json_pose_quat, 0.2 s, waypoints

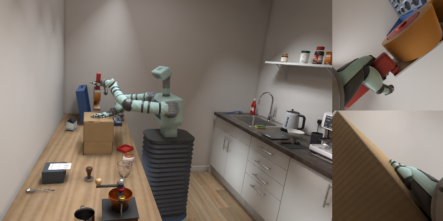R 532 3 204, 43 17 -88, 83 31 47, 25, tips 47 87 63, 23 120 82, 3 129 85. L 603 -233 473, 97 -23 -7, 22 97 -4, 0, tips 2 -18 103, 16 -27 68, 5 -26 66. Base. Camera 635 1809 733, -31 -92 -21, -95 30 9
{"right": {"position": [0.532, 0.003, 0.204], "rotation": [0.133, 0.552, 0.799, 0.200], "gripper": 0.025, "thumb": [0.047, 0.087, 0.063], "index": [0.023, 0.120, 0.082], "middle": [0.003, 0.129, 0.085]}, "left": {"position": [0.603, -0.233, 0.473], "rotation": [0.675, 0.067, 0.729, -0.093], "gripper": 0.000, "thumb": [0.002, -0.018, 0.103], "index": [0.016, -0.027, 0.068], "middle": [0.005, -0.026, 0.066]}, "base": [0.000, 0.000, 0.000]}

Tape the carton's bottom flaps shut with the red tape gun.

{"right": {"position": [0.533, 0.001, 0.196], "rotation": [0.132, 0.554, 0.799, 0.192], "gripper": 0.022, "thumb": [0.048, 0.086, 0.064], "index": [0.019, 0.116, 0.086], "middle": [0.003, 0.126, 0.088]}, "left": {"position": [0.604, -0.233, 0.425], "rotation": [0.672, 0.067, 0.731, -0.094], "gripper": 0.001, "thumb": [0.002, -0.019, 0.103], "index": [0.016, -0.028, 0.063], "middle": [0.004, -0.027, 0.059]}}
